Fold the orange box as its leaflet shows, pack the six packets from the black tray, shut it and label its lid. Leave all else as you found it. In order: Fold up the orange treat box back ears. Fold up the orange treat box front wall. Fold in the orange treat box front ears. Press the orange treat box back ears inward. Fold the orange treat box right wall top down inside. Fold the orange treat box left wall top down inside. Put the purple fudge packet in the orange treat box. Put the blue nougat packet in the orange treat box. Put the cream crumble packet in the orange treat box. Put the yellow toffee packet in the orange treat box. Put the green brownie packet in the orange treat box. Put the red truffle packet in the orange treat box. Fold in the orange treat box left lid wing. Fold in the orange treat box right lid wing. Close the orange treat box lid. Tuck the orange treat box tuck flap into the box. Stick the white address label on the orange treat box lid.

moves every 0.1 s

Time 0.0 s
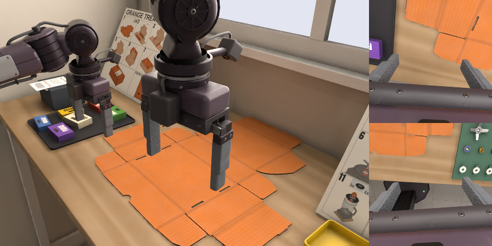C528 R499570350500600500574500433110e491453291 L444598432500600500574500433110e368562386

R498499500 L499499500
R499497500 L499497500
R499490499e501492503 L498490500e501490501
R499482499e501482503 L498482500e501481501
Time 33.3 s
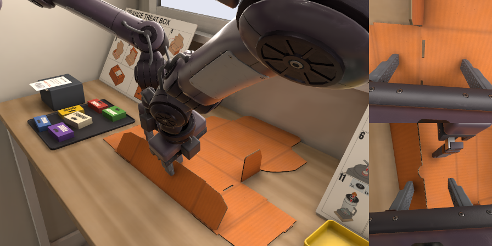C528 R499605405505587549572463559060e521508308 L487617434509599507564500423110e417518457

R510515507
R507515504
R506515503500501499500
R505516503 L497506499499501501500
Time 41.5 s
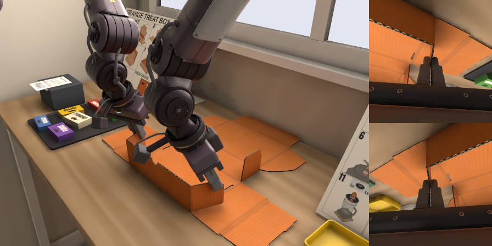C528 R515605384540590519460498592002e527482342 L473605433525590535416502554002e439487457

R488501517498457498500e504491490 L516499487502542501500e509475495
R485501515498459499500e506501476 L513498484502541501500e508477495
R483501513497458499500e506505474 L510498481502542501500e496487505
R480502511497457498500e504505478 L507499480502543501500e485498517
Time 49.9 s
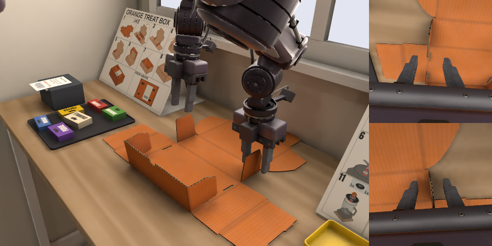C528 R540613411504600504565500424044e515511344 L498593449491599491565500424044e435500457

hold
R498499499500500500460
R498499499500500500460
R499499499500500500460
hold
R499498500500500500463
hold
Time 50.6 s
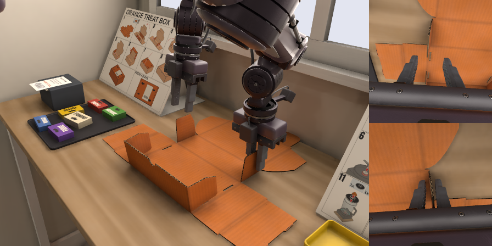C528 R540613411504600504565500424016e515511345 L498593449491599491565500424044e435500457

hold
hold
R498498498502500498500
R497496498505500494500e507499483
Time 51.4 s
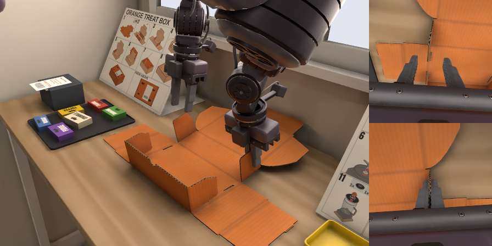C528 R539610410522596518565500424002e520512328 L497593449491599491565500424044e435500457

R494494497513500485500
R494494496513499485500
R494495496512500486500 L498504499
R495496496511500487500 L497512499
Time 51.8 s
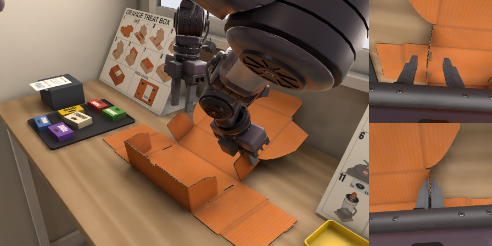C528 R537607409541585534565500424002e520511315 L497594449491599491565500424044e435500456

R495497496510500489500 L496520498
R496498496508500490500 L496525498
R496499497506500493500 L496525498
L496519498
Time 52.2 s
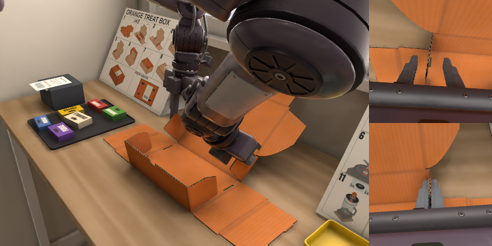C528 R536606407551574544565500424002e520511312 L497604448490599491565500424044e436504452

L497512499
R499501500
hold
hold
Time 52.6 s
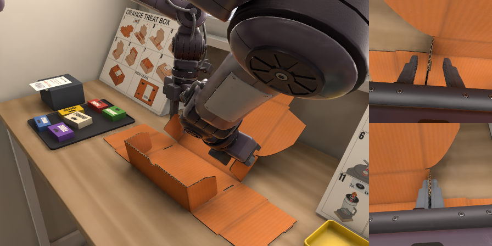C528 R536606407551574544565501424002e520511312 L496607448491599491565500424044e437506450

hold
hold
L497499500
hold
hold
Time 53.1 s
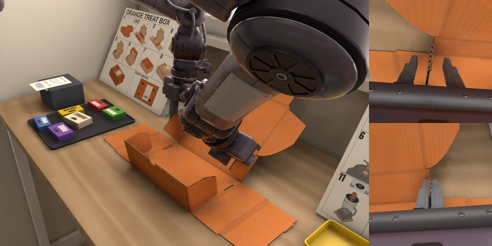C528 R536606407551574544565500424002e520511312 L496607448491599491565500424044e436506451

hold
L498499499500500500460
L498499499500500500460
L498499500500500500460
L498499500500500499461
hold
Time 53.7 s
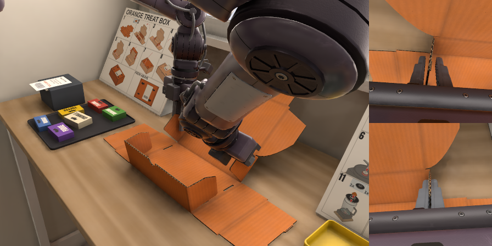C528 R536606407551574544565501424002e520511312 L496607448491599491565499424010e436506451

hold
hold
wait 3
R499501500500500499522 L498499500500499500500
hold
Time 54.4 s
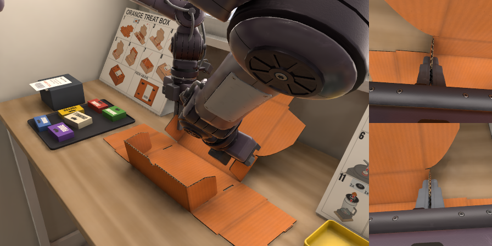C528 R535606407551574544565500424002e520511312 L496607448491599492565500424002e436506451

hold
hold
R500499500
hold
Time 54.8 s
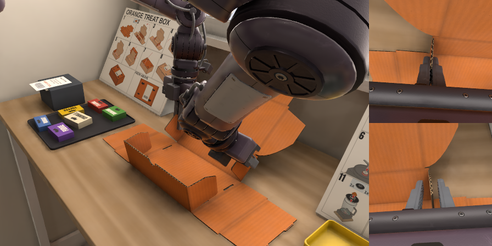C528 R536606407552573544565500424024e520511312 L496607448490599491565500424002e436506451

R495489496e503494497
R487472490e506486487
R486462484500499501500e505482475 L498500499502500497500
R494461480500499504500e503479468 L497500498506500494500
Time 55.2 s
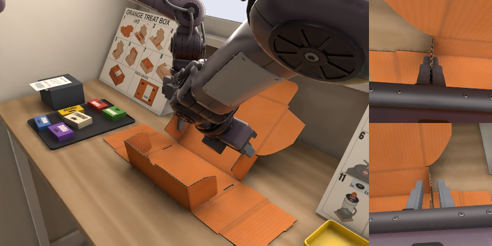C528 R532594402550574545565501424024e522506305 L496607448492599493565500424002e435506452

R505469474499499509500e500477465 L495499497509500490500e477501522
R513484466498499515500e497475463 L494500497510500487500e472501524
R519496459498498519500e495475466 L493500496511500486500
R521503457499498519500e494478471 L494500496512500486500
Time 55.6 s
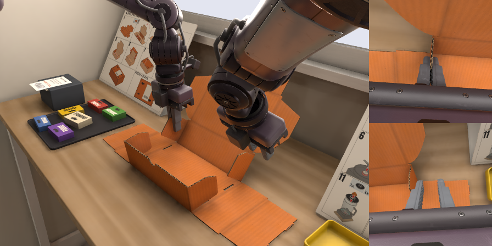C528 R537588389534583544566513426024e521495289 L494607446508599507565500424002e423507462

R523509459501498518500 L495501496512500485500
R524515463503498517500 L494502496512500485500
R524519466504498516500 L494502496512500486500
R525521468505498515500 L494502496512500486500e490501504
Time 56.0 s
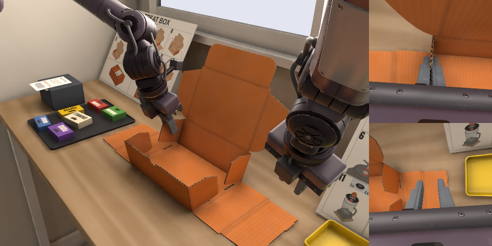C528 R549596371508587549561534429024e518490281 L492608444531591527565500424002e414509466

R519517476504498511500 L495502497510500488500e495499503
R508507489 L496502498508500490500e499499501
L496501499506500493500
hold
